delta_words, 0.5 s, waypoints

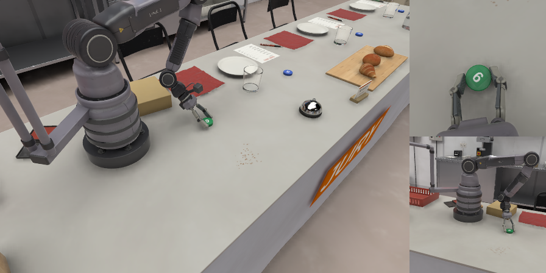R 15 573 738, 67 72 -21, -29 -1 -96, 42. Camera 590, 1 66 75, 100 -1 0

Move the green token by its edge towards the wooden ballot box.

R right 7 up 12 away 3 tipaway 0 close 10
